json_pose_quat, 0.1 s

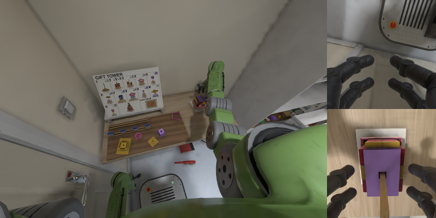R 617 -480 980, 1 0 -100, 100 0 1, 73, tips 18 -44 146, 18 45 146, -18 45 146, -18 -46 146. L 196 190 691, 0 0 -100, -98 -20 0, 21, tips 18 18 146, 18 -18 147, -18 -18 147, -18 18 147. Base. Head -14 53. Camera 105 -20 1622, 58 -14 -80, -24 -97 0
{"right": {"position": [0.617, -0.480, 0.980], "rotation": [0.004, 0.706, 0.708, 0.006], "gripper": 0.073, "thumb": [0.018, -0.044, 0.146], "index": [0.018, 0.045, 0.146], "middle": [-0.018, 0.045, 0.146], "ring": [-0.018, -0.046, 0.146]}, "left": {"position": [0.196, 0.190, 0.691], "rotation": [0.002, -0.774, 0.633, 0.001], "gripper": 0.021, "thumb": [0.018, 0.018, 0.146], "index": [0.018, -0.018, 0.147], "middle": [-0.018, -0.018, 0.147], "ring": [-0.018, 0.018, 0.147]}, "base": [0.000, 0.000, 0.000], "head": [-0.242, 0.930]}

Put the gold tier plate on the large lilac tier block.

{"right": {"position": [0.607, -0.447, 0.999], "rotation": [-0.001, 0.700, 0.714, 0.004], "gripper": 0.074, "thumb": [0.018, -0.045, 0.146]}, "left": {"rotation": [0.001, -0.774, 0.634, 0.000]}}
